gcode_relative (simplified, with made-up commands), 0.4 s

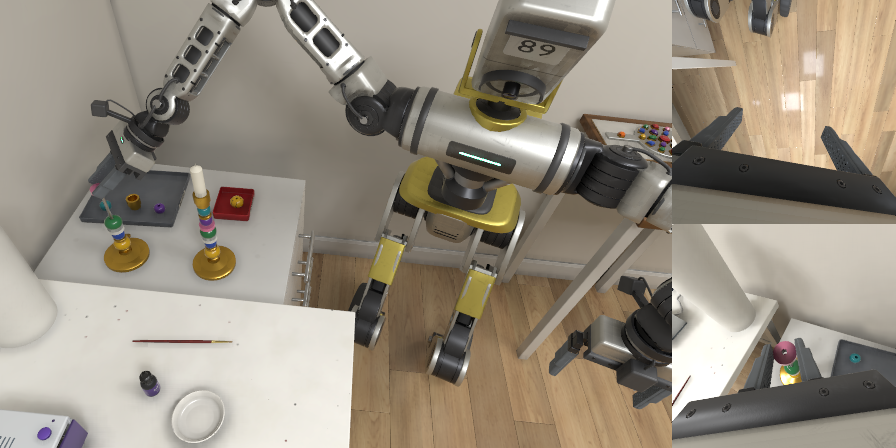R 366 -657 216, 61 -46 -64, -61 -80 0, 30. L 373 265 218, 0 0 -100, 0 100 0, 110. Base. Camera 789 -37 819, -65 -21 -73, -38 92 8

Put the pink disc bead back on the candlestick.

T1 G91 G1 X0.1 Y0.0 Z-6.7 A0.0 B0.0 C0.0 S19.4
